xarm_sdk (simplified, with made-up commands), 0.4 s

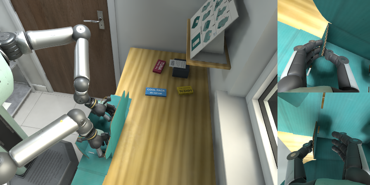R 619 30 857, 33 8 -94, -30 95 -2, 47, tips 0 -35 145, 23 30 147, 0 30 147, -23 30 146. L 594 224 846, 70 12 -71, 33 -93 16, 0, tips 0 1 141, 23 -10 144, 0 -15 146, -23 -20 146. Base. Camera 888 -352 1810, -17 63 -76, 96 27 1
right.set_servo_cartesian([618.6, 29.5, 857.4, -178.5, 19.5, -161.8])
right.set_gripper_position(318)
right.move_thumb(0.0, -34.6, 145.4)
right.move_index(23.0, 30.3, 146.7)
right.move_middle(0.0, 30.3, 146.7)
right.move_ring(-23.0, 30.5, 146.4)
left.set_servo_cartesian([593.6, 224.3, 846.0, 167.2, -43.4, 28.2])
left.set_gripper_position(0)
left.move_thumb(0.0, 0.7, 141.4)
left.move_index(23.0, -10.2, 144.5)
left.move_middle(0.0, -14.7, 145.6)
left.move_ring(-23.0, -19.5, 146.1)
base.move(0.0, 0.0, 0.0)

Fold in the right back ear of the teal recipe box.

right.set_servo_cartesian([606.7, 51.8, 853.9, -171.5, 14.9, -145.1])
right.set_gripper_position(288)
right.move_thumb(0.0, -29.8, 144.2)
right.move_index(23.0, 29.6, 146.7)
right.move_middle(0.0, 30.6, 146.8)
right.move_ring(-23.0, 30.8, 147.1)
left.set_servo_cartesian([590.1, 223.4, 833.9, 167.2, -42.8, 28.0])
left.move_thumb(0.0, -15.5, 131.3)
left.move_index(23.0, 0.7, 140.3)
left.move_middle(0.0, -3.4, 141.4)
left.move_ring(-23.0, -8.6, 142.8)
base.move(0.0, 0.1, 0.0)
